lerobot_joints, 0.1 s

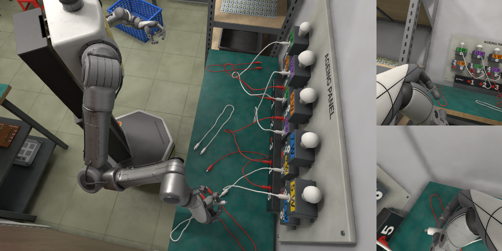R joints -31 31 46 125 35 -78 107, 278 -713 980, 76 10 -64, -24 -87 -43, 2, tips 17 36 122, 19 58 124, 7 49 67, -11 46 60. L joints -31 21 4 140 83 -48 -7, 359 186 940, 17 -84 -52, -90 8 -43, 11, tips 17 -32 122, 18 -70 124, 7 -47 80, -11 -44 71. Torso joints 796. Base. Camera 142 -787 1868, 15 42 -90, 92 -38 -2
{"right_j1.pos": -31.1, "right_j2.pos": 31.0, "right_j3.pos": 46.1, "right_j4.pos": 125.3, "right_j5.pos": 34.9, "right_j6.pos": -77.8, "right_j7.pos": 107.3, "right_grip.pos": 2, "right_thumb_x.pos": 17.2, "right_thumb_y.pos": 35.5, "right_thumb_z.pos": 122.1, "right_index_x.pos": 19.3, "right_index_y.pos": 58.1, "right_index_z.pos": 123.7, "right_middle_x.pos": 6.9, "right_middle_y.pos": 49.0, "right_middle_z.pos": 67.2, "right_ring_x.pos": -10.7, "right_ring_y.pos": 46.4, "right_ring_z.pos": 60.0, "left_j1.pos": -30.9, "left_j2.pos": 20.7, "left_j3.pos": 4.0, "left_j4.pos": 139.7, "left_j5.pos": 82.8, "left_j6.pos": -48.4, "left_j7.pos": -7.2, "left_grip.pos": 10, "left_thumb_x.pos": 16.6, "left_thumb_y.pos": -31.6, "left_thumb_z.pos": 122.2, "left_index_x.pos": 17.8, "left_index_y.pos": -70.2, "left_index_z.pos": 123.9, "left_middle_x.pos": 7.1, "left_middle_y.pos": -47.1, "left_middle_z.pos": 79.6, "left_ring_x.pos": -10.8, "left_ring_y.pos": -43.9, "left_ring_z.pos": 70.9, "t1.pos": 796.3, "forward.pos": 0.0, "left.pos": 0.0, "turn_left.pos": 0.0}

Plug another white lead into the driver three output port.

{"right_j1.pos": -28.3, "right_j2.pos": 34.6, "right_j3.pos": 48.9, "right_j4.pos": 124.5, "right_j5.pos": 39.6, "right_j6.pos": -85.3, "right_j7.pos": 114.4, "right_grip.pos": 0, "right_thumb_x.pos": 18.2, "right_thumb_y.pos": 48.5, "right_thumb_z.pos": 117.1, "right_index_x.pos": 21.6, "right_index_y.pos": 45.4, "right_index_z.pos": 116.8, "right_middle_x.pos": 6.9, "right_middle_y.pos": 49.0, "right_middle_z.pos": 67.4, "right_ring_x.pos": -10.8, "right_ring_y.pos": 46.4, "right_ring_z.pos": 60.0, "left_j1.pos": -30.9, "left_j2.pos": 20.7, "left_j3.pos": 3.9, "left_j4.pos": 139.7, "left_j5.pos": 82.7, "left_j6.pos": -48.4, "left_j7.pos": -7.2, "left_grip.pos": 11, "left_thumb_x.pos": 16.1, "left_thumb_y.pos": -31.8, "left_thumb_z.pos": 122.2, "left_index_x.pos": 17.9, "left_index_y.pos": -70.5, "left_index_z.pos": 123.0, "left_middle_x.pos": 7.1, "left_middle_y.pos": -47.2, "left_middle_z.pos": 79.8, "left_ring_x.pos": -10.8, "left_ring_y.pos": -44.0, "left_ring_z.pos": 70.8, "t1.pos": 796.3, "forward.pos": 0.1, "left.pos": -0.2, "turn_left.pos": 0.0}
